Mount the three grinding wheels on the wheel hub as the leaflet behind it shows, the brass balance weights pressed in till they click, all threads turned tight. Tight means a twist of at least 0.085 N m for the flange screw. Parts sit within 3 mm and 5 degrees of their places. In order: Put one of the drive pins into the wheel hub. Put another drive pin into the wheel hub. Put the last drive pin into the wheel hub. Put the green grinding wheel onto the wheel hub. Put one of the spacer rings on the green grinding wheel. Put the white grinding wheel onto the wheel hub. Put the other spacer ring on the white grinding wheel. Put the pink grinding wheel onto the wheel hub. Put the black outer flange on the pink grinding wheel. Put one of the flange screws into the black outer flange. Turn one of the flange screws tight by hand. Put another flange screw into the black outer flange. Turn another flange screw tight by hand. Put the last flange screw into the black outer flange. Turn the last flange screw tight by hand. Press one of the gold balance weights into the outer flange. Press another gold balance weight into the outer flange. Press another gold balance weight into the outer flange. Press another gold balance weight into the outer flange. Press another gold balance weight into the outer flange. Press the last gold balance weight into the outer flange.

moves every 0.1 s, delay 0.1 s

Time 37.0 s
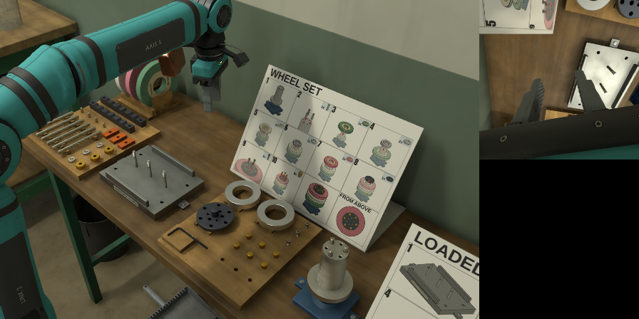C538 R482654499500600499474500403044

R456500569500464501500
R456499570500465501500
R456500570500466501500
R456500569500468500500
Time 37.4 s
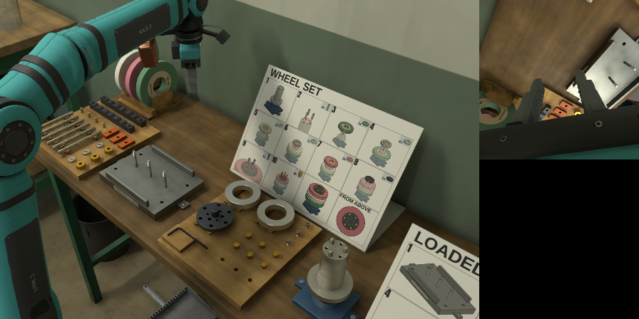C538 R469654521501600500514499401044

R456500568501469500500
R456500568501471500500
R457501569501473501500
R457501569500475501500
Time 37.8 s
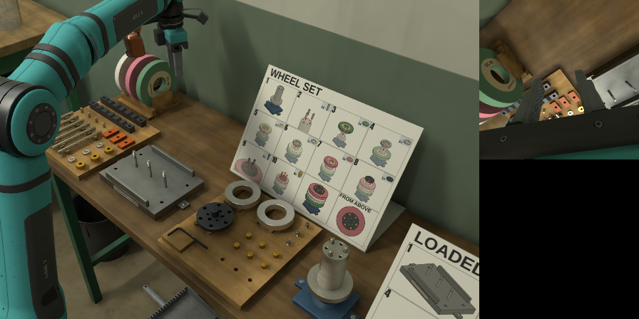C538 R455654543501600500547499412044

R458503567500478501500
R460504562500481500500
R467507550501485500500
R479511532
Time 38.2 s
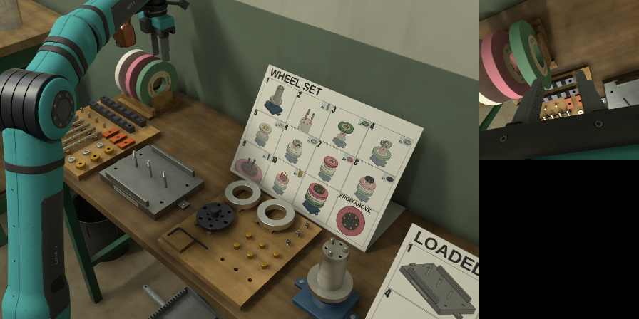C538 R441655565500600499568499427044

R490512515
hold
hold
hold
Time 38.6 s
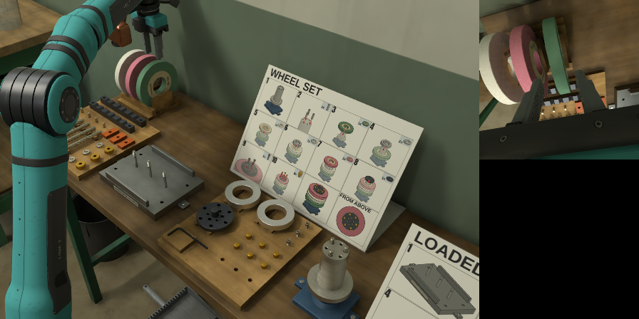C538 R436659574501600500574500432044

R500499499
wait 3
R501499498
hold
R502498498
hold
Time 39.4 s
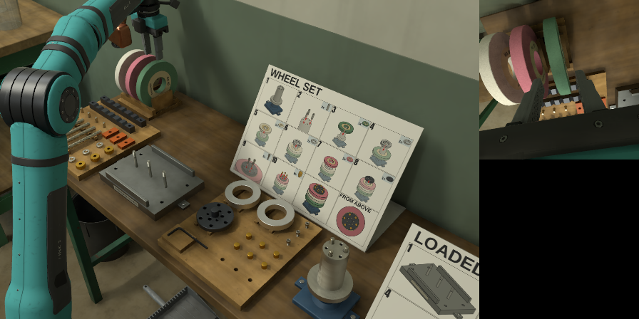C538 R436659574500600500574500432044

hold
hold
R500506499500499500500
R500513499
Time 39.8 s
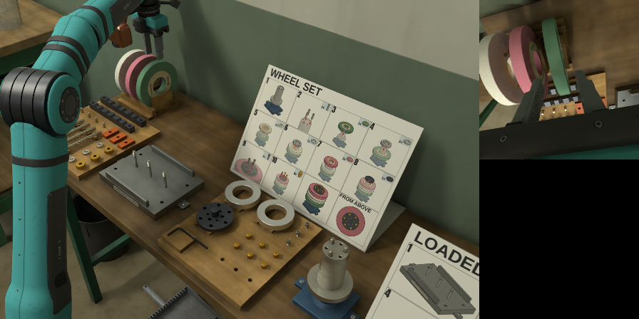C538 R436659574500600500574500432044

R500522499
R500526499
R500525499
R500520499
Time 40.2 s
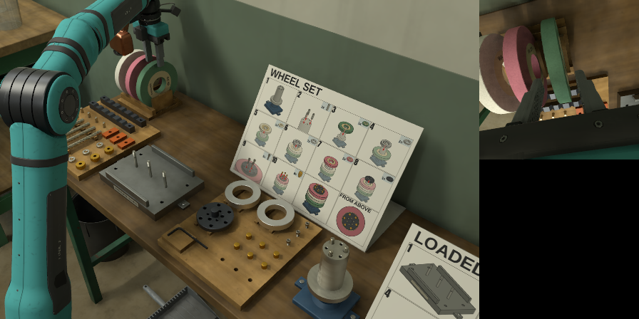C538 R436665574500600500574500433044

R500512499
hold
hold
hold
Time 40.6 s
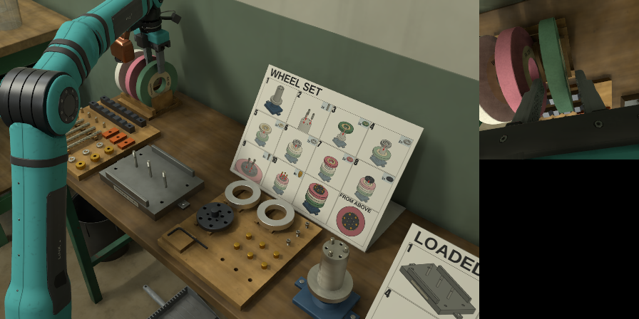C538 R436671574500600500574500433044

hold
R501499499500500500460
R501499499500500500460
R501499499500500500467
hold
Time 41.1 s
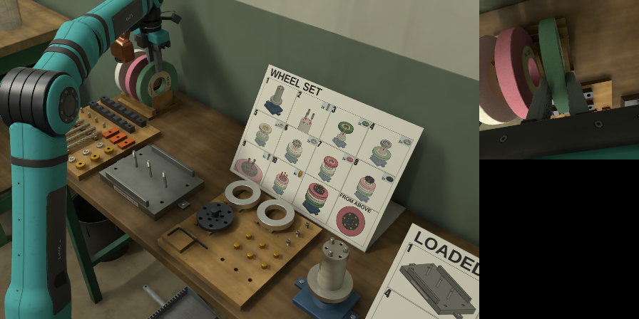C538 R436671574500600500574500433020

R500494498
R500487498
R500478498
R500469498
R501461498
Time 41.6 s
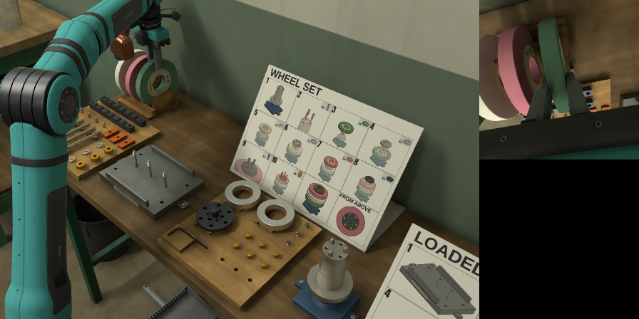C538 R436668574500600500574499433020

R501458499
R501455497500506500500
R501453492499516499500
R502458489498526499500
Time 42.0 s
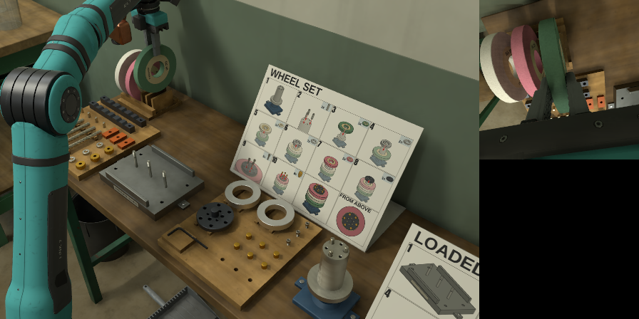C538 R436655574500600499572499431020

R503467487498532498500
R504478487497535498500
R504484487497536498500
R505486485496537499500
